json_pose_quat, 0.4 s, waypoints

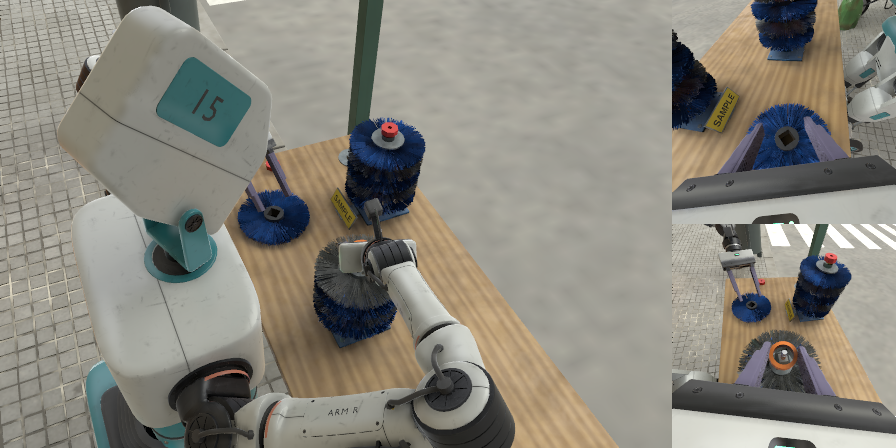R 413 44 249, 24 66 -71, 94 -34 0, 50. L 365 396 76, 18 -68 -71, -97 -26 0, 75. Base. Camera 15 -522 1078, 34 58 -74, 89 -45 6
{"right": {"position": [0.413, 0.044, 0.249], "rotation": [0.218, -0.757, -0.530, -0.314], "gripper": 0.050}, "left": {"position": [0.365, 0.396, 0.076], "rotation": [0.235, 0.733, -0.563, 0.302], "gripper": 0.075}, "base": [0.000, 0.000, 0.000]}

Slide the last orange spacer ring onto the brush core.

{"right": {"position": [0.413, 0.044, 0.245], "rotation": [0.217, -0.758, -0.530, -0.313], "gripper": 0.040}, "left": {"position": [0.365, 0.396, 0.075]}}
